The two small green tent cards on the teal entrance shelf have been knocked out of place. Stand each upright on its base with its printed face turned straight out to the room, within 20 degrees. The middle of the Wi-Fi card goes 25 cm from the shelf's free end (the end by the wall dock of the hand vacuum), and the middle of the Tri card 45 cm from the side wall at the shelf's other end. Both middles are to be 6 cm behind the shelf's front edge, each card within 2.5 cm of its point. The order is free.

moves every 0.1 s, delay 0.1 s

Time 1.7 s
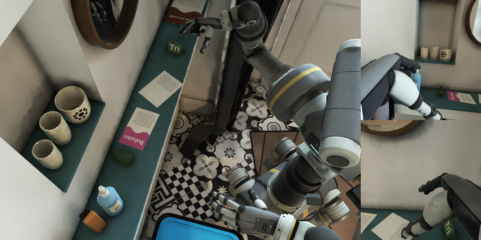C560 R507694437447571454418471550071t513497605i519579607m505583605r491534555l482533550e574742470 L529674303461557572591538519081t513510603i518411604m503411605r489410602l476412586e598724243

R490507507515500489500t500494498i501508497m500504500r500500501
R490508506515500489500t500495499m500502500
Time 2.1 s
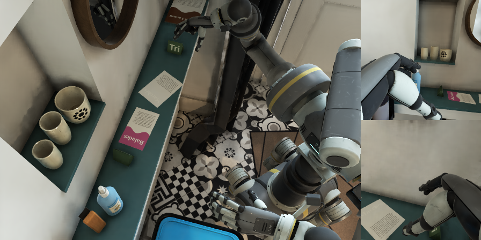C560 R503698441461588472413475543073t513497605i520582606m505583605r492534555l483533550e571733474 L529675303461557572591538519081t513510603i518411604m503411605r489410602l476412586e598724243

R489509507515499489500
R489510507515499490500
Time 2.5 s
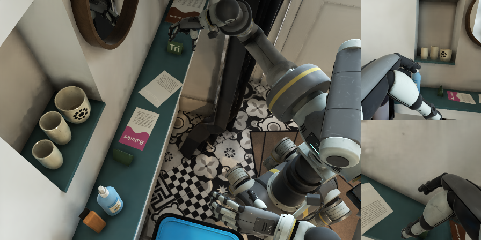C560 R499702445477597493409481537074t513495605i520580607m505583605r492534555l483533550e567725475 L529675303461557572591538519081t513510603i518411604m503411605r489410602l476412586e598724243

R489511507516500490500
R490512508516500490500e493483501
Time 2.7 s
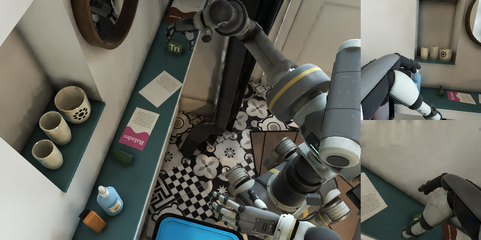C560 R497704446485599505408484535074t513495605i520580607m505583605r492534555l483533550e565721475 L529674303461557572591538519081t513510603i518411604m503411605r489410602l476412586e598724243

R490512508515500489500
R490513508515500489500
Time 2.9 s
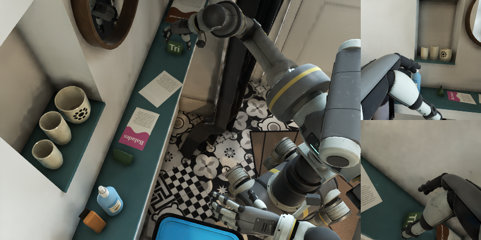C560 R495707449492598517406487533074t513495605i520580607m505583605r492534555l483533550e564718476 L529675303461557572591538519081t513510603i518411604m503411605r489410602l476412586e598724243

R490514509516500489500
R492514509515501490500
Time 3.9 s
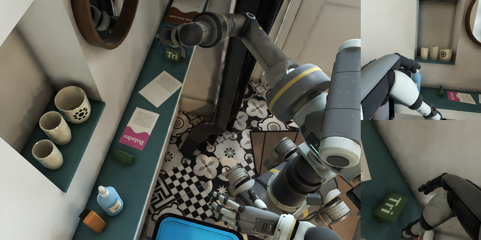C560 R490716456517585550405500532074t513495605i520580607m505583605r492534555l483533550e558711475 L529674303461557572591538519081t513510603i518411604m503411605r489410602l476412586e598724243

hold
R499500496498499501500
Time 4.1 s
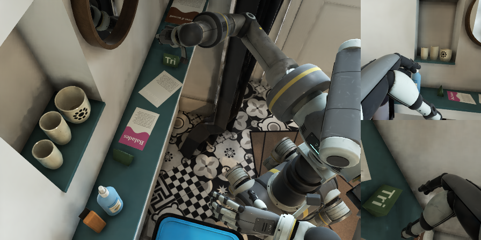C560 R490716456517585550405500532074t513495605i520580607m505583605r492534555l483533550e558711475 L529675303461557572591538519081t513510603i518411604m503411605r489410602l476412586e598724243

R498500491496498501500
R496501483494498502500
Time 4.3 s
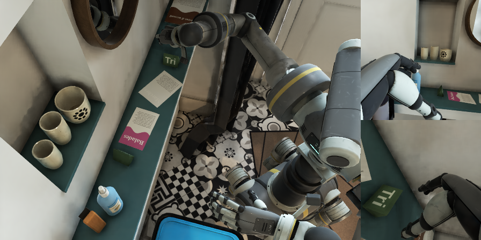C560 R490716455516586549405500531074t513495605i520580607m505583605r492534555l483533550e558711475 L529674303461557572591538519081t513510603i518411604m503411605r489410602l476412586e598724243

R493502477494498502500
R493502478496498502500
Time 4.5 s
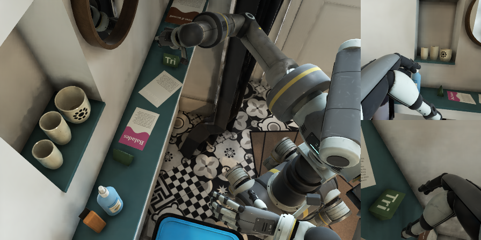C560 R489717452514588546405500530074t513495605i520580607m505583605r492534555l483533550e557711474 L529674303461557572591538519081t513510603i518411604m503411605r489410602l476412586e598724243

R496502484
R498501492
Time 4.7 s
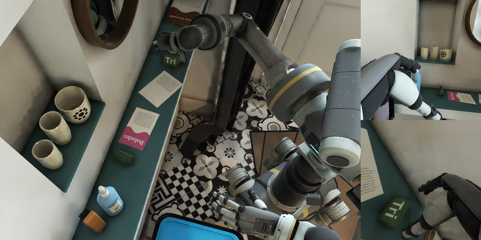C560 R487717447513589543404500528074t513495605i520580607m505583605r492534555l483533550e555710473 L529675303461557572591538519081t513510603i518411604m503411605r489410602l476412586e598724243

hold
R500500500
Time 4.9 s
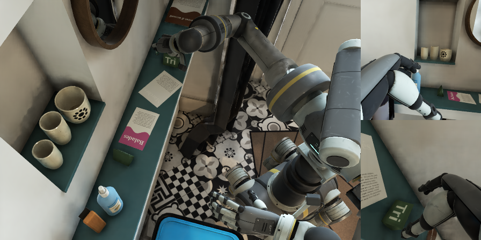C560 R487717445512590543404499528074t513495605i520580607m505583605r492534555l483533550e553709473 L529675303461557572591538519081t513510603i518411604m503411605r489410602l476412586e598724243

hold
R500501500t500502500i500505498m500498500
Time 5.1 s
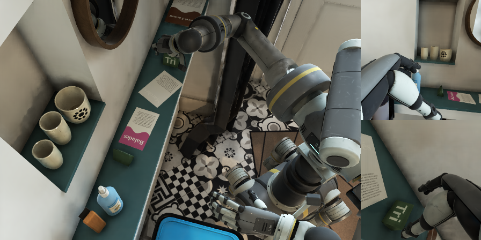C560 R487717445512590543404500528074t513495605i520580607m505583605r492534555l483533550e553709473 L529674303461557572591538519081t513510603i518411604m503411605r489410602l476412586e598724243

R501506503499500500500i500502499
R502513506i500502499m500499500
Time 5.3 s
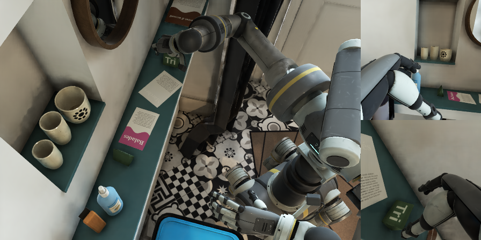C560 R487717445512590543404500528074t513495605i520581607m505583605r492534555l483533550e553709473 L529674303461557572591538519081t513510603i518411604m503411605r489410602l476412586e598724243

R503521510i500502499
R503526512i500503498e516515505
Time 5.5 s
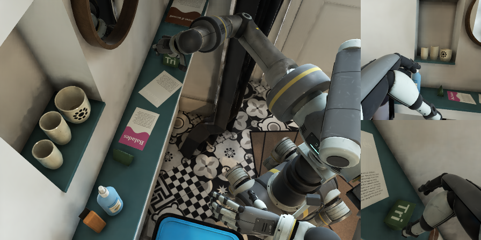C560 R487720446512590542404500528071t513497605i520580607m505582605r492534555l483533550e555711474 L529675303461557572591538519081t513510603i518411604m503411605r489410602l476412586e598724243

R503526512i500503498e515515504
R503522510t500501500i500507498m500499500
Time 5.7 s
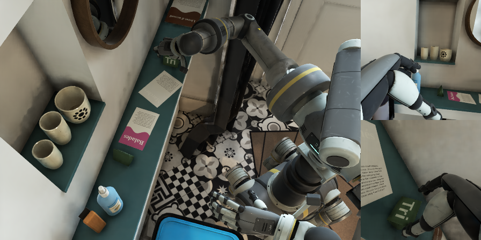C560 R488726449512590542404500528071t513497605i520579607m505582605r492534555l483533550e559714475 L529674303461557572591538519081t513510603i518411604m503411605r489410602l476412586e597724243

R503516508t500507501i500505499m500497500r500500499l500500499
R503512506t499500500i500507498m501500500r499500500l500499500
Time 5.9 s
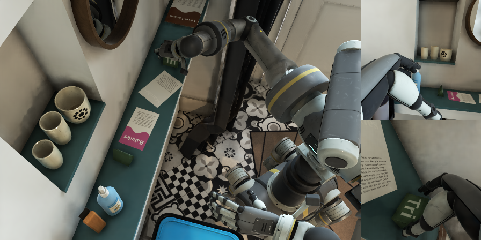C560 R488731451512590542404500528071t513497605i519580607m505582605r492534555l483533550e562716475 L529675303461557572591538519081t513510603i518411604m503411605r489410602l476412586e597724243

R501507503t500498500i500501499m500501500r500500501
Ri500499499r500500501
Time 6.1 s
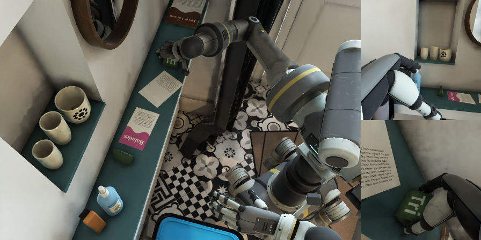C560 R489733452512590542404500528069t513501605i519583606m505580605r492534555l482533550e564717476 L529674303461557572591538519081t513510603i518411604m503411605r489410602l476412586e597724243

Ri501499499
R500499500i501502499
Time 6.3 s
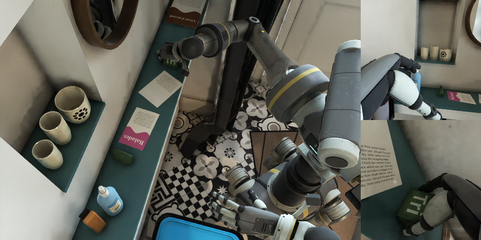C560 R489734452512590542404500528071t513497605i519581607m505581605r492534556l482532550e564718476 L529675303461557572591538519081t513510603i518411604m503411605r489410602l476412586e597724243

Ri501503498l500501500
Ri500506498m500499500
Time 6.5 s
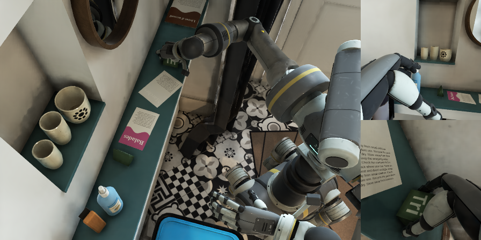C560 R489734452512590542404500528071t513497605i520579607m505582605r492534556l482532550e564717476 L529674303461557572591538519081t513510603i518411604m503411605r489410602l476412586e597724243

Rt500506501i500505499m500497500r500500499l500501499
Rt500502500i500505498l501500500
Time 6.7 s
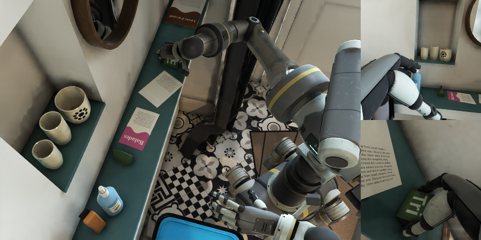C560 R489734452512590542404500528071t513497605i520579607m505582605r492534556l482533550e564717476 L529675303461557572591538519081t513510603i518411604m503411605r489410602l476412586e597724243

Rt500505500i500500499m500495500l500499500
Rt500506499i500495499m500495500
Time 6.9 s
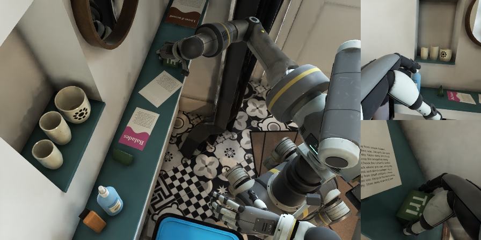C560 R489734452512590542404500528069t513500605i520582606m505579605r492534555l482533550e564717476 L529674303461557572591538519081t513510603i518411604m503411605r489410602l476412586e597724243

Rt500504500i500495499m500495500
Rm500495500
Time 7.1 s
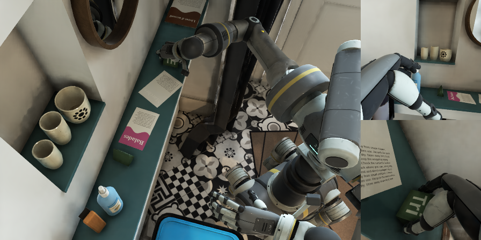C560 R489734452512590542404500528063t513502605i519579607m505576605r492534555l482532550e564717476 L529675303461557572591538519081t513510603i518411604m503411605r489410602l476412586e597724243

Rt500499500i500496499m500499500
Rt500504500i500503500m500499500
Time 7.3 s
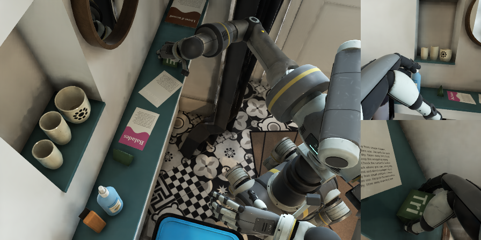C560 R489734452512590542404500528059t513503605i520576606m505574605r492534555l482532550e564717476 L529674303461557572591538519081t513510603i518411604m503411605r489410602l476412586e597724243

Rt500511500i500501501m500497500r500500498l501501498
Rt500517499i500498500m500493499
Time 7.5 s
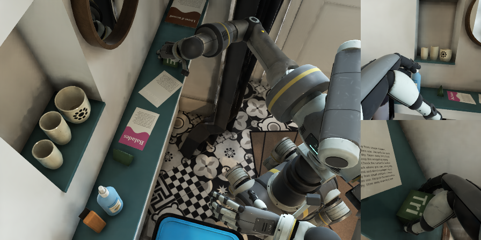C560 R489734452512590542404500528059t513503605i520575606m505574605r492534555l482532550e564717476 L529674303461557572591538519081t513510603i518411604m503411605r489410602l476412586e597724243

R500497500t500514499i500495500m500492499r500500497
R500493500t500513499i500495500m500490499l501500498
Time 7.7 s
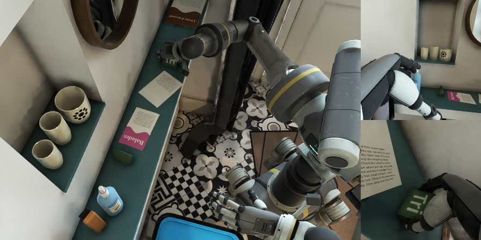C560 R489734452512590542404500528057t513507605i520576606m505575606r492534554l482533549e564717476 L529674303461557572591538519081t513510603i518411604m503411605r489410602l476412586e597724243

R500488500t500513499i500495500m500489498r500500498
R501486500r500500498l500500498
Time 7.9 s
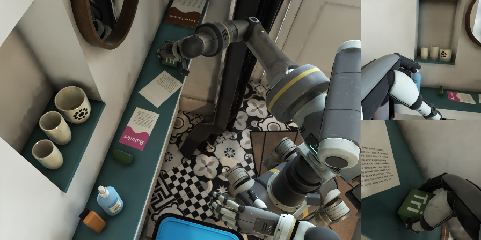C560 R489732452512590542404500528056t513507605i520576606m505575605r492534552l483533548e564717476 L529675303461557572591538519081t513510603i518411604m503411605r489410602l476412586e597724243

R501486500t500514499r500500498l500500498
R500490500
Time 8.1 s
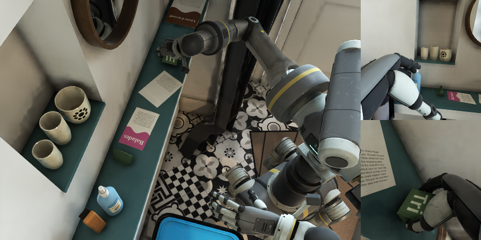C560 R489729452512590542404500528056t513507605i520575606m505574605r492534551l483533547e563717476 L529674303461557572591538519081t513510603i518411604m503411605r489410602l476412586e597724243

R500494500500500499500m500490499r500500498l500500498
hold
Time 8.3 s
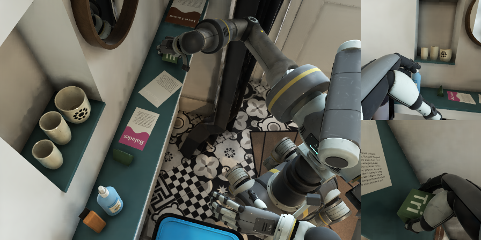C560 R489727452512590542404500528056t513507605i520575606m505574605r492533550l482533545e562717475 L529674303461557572591538519081t513510603i518411604m503411605r489410602l476412586e597724243

hold
hold
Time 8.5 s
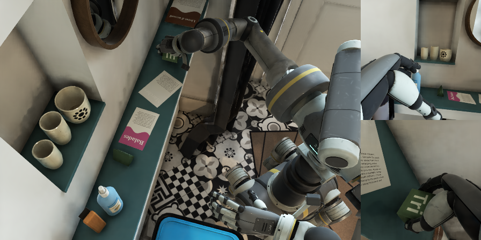C560 R489726452513590542404501528056t513507605i520575606m505574605r492533549l482533544e562716475 L529675303461557572591538519081t513510603i518411604m503411605r489410602l476412586e597724243

R501499501500496501500r500501499l500501499
R501499501500492501500
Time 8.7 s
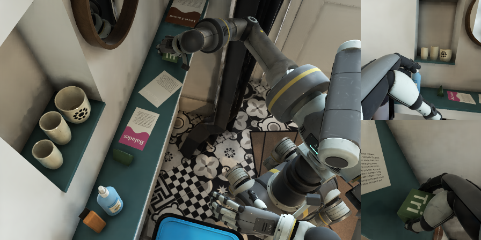C560 R489726452513590542404501528056t513507605i520575606m505574605r492533549l482533544e562716475 L529675303461557572591538519081t513510603i518411604m503411605r489410602l476412586e597724243

R502498501500488501500
R502498500500485500500
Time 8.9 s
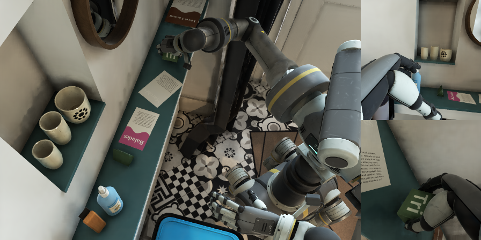C560 R489726453510590543403500523056t513507605i520575606m505574605r492534548l482534543e563718476 L529675303461557572591538519081t513510603i518411604m503411605r489410602l476412586e597724243

R502499500500482500500r500501499l500501499
R501499501500481500500
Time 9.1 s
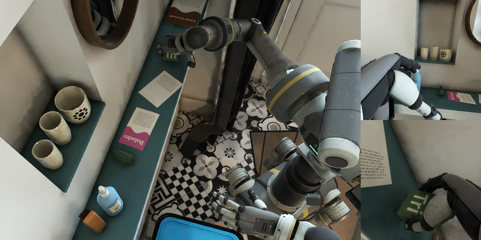C560 R490726453505590543401500512056t513507605i520575606m505574605r492534548l482534543e566720476 L529674303461557572591538519081t513510603i518411604m503411605r489410602l476412586e597724243

R501499501500481500500e516509502
R502499501500481500500
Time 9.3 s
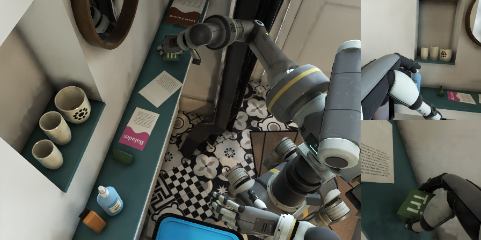C560 R490725453499590544400500497056t513507605i520575606m505574605r492535547l482535543e569722476 L529675303461557572591538519081t513510603i518411604m503411605r489410602l476412586e597724243

R502499501500480500500
R501500500500480500500
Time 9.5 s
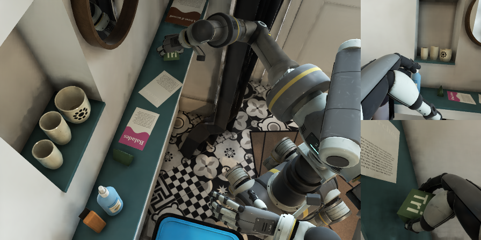C560 R490725453492590543401500483056t513507605i520575606m505574605r492535547l482535542e572724477 L529674303461557572591538519081t513510603i518411604m503411605r489410602l476412586e598724243

R501500500499481500500
R502500501499481500500
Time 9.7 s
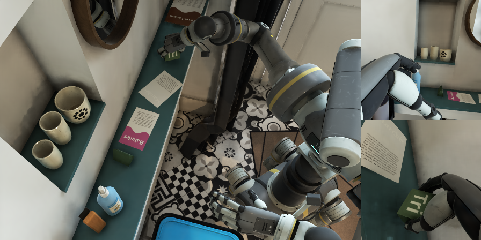C560 R490725453486590542405500468056t513507605i520575606m505574605r492535547l482535542e575726477 L529675303461557572591538519081t513510603i518411604m503411605r489410602l476412586e598724243

R502500501500481500500e509505500
R501500501500481500500
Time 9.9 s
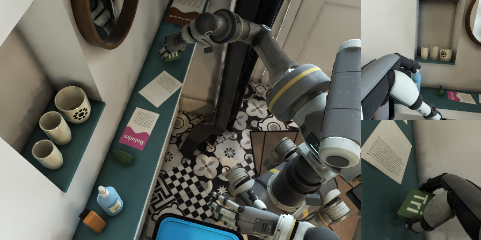C560 R490725453480590539411500455056t513507605i520575606m505574605r492535547l482535542e577728476 L529675303461557572591538519081t513510603i518411604m503411605r489410602l476412586e598724243

R501501501500481500500
R501502501500481500500
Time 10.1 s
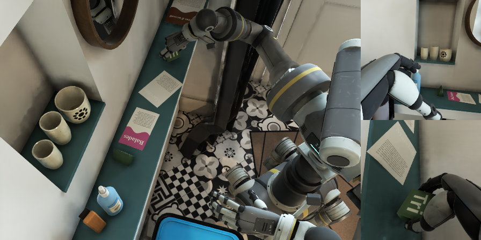C560 R490725453475590536418500443056t513507605i520575606m505574605r492535547l482535542e578728476 L529674303461557572591538519081t513510603i518411604m503411605r489410602l476412586e598724243

R501502501500481500500
R501502501500481500500
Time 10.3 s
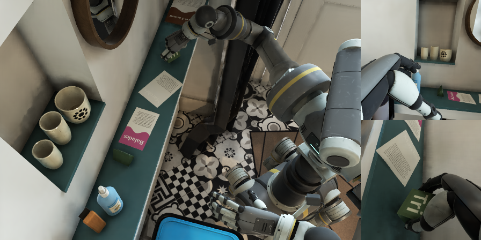C560 R490725453470590532427500432056t513507605i520575606m505574605r492535547l482535542e579730476 L529675303461557572591538519081t513510603i518411604m503411605r489410602l476412586e598724243

R501502501500483500500
R501502501500485500500
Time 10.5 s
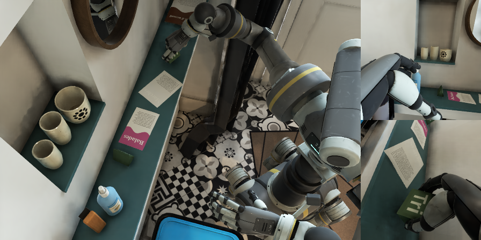C560 R490726453466590527437500422056t513507605i520575606m505574605r492535547l482535542e579730476 L529675303461557572591538519081t513510603i518411604m503411605r489410602l476412586e598724243

R501503501500487500500
R500503501500488500500
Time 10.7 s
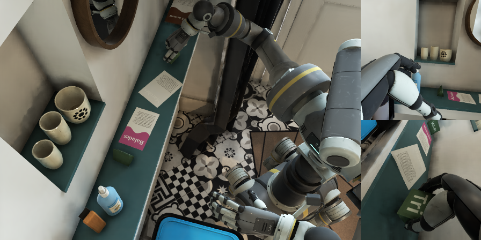C560 R490726453463590523447500415056t513507605i520575606m505574605r492535547l482535542e579731475 L529675303461557572591538519081t513510603i518411604m503411605r489410602l476412586e598724243

R500503501500489500500e499497501
R500503500500489500500
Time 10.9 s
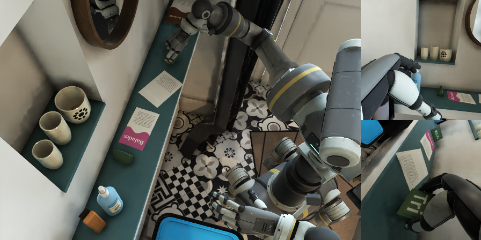C560 R490727453461590519455500411056t513507605i520575606m505574605r492535547l482535542e578731475 L529674303461557572591538519081t513510603i518411604m503411605r489410602l476412586e598724243

R501504500500489500500
R501505501500490500500
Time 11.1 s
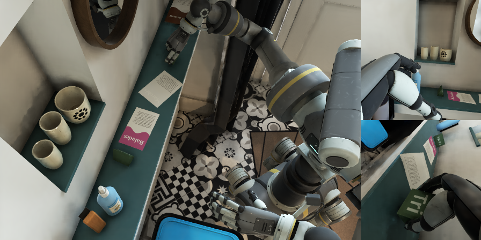C560 R490728453459590516462500407056t513507605i520575606m505574605r492535547l482535542e578731476 L529675303461558572591538519081t513510603i518411604m503411605r489410602l476412586e597724243

R501508501500492500500
R500510500500494500500
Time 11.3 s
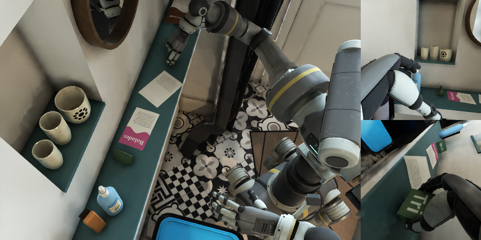C560 R491729453458590513470499405056t513507605i520575606m505574605r492535547l482535542e578731475 L529674303461557572591538519081t513510603i518411604m503411605r489410602l476412586e597724243

R500511500500496500500
R500511500
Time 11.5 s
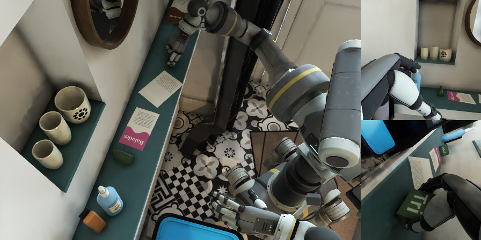C560 R491731453458590511474499403056t513507605i520575606m505574605r492535547l482535542e578732475 L529674303461557572591538519081t513510603i518411604m503411605r489410602l476412586e597724243

R500507501
hold
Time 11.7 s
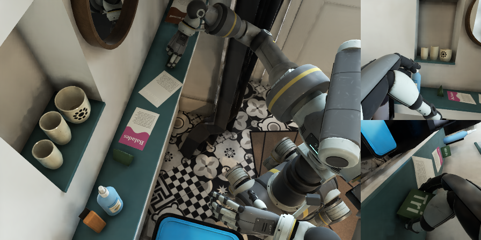C560 R491733453457590510476499403056t513507605i520575606m505574605r492535547l482535542e578732475 L529675303461557572591538519081t513510603i518411604m503411605r489410602l476412586e597724243

hold
hold
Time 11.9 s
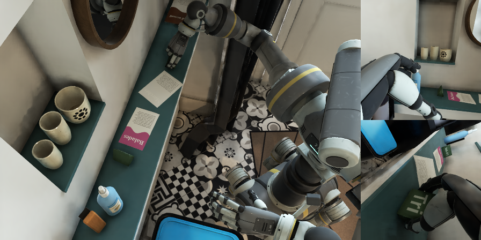C560 R491734454457590510476500403056t513507605i520575606m505574605r492535547l482535542e579733475 L529674303461557572591538519081t513510603i518411604m503411605r489410602l476412586e597724243

Rt500507500i500498500m500495500
Rt501500500i500499500m500499500
